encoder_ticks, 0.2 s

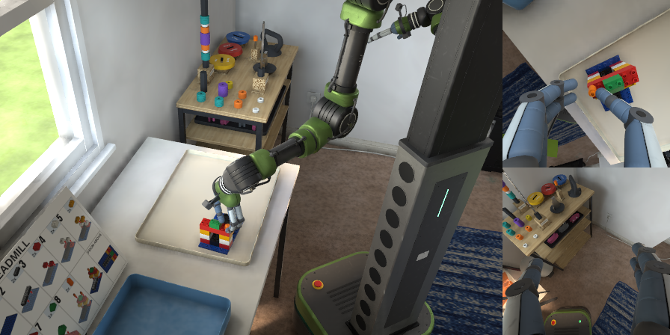R joints 25 -10 126 55 -92 62, 511 -272 362, 72 1 -69, 1 -100 0, 126, tips 0 -75 146, 12 74 147, -12 74 147. L joints 105 0 90 38 -90 89, 40 612 137, -4 2 -100, 97 25 -3, 27, tips 0 23 145, 12 -21 146, -12 -21 146. Torso joints 829. Base. Camera -880 1024 1166, 69 -36 -63, -44 -90 4
2330,1939,3487,2674,999,2752,126,0,-75,146,12,74,147,-12,74,147,3247,2053,3075,2484,1023,3059,27,0,23,145,12,-21,146,-12,-21,146,829,0,0,2048

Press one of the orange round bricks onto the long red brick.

2331,1939,3487,2674,999,2752,126,0,-75,146,12,74,147,-12,74,147,3258,2010,3124,2480,1134,3211,26,0,22,145,12,-21,146,-12,-22,146,829,0,0,2048
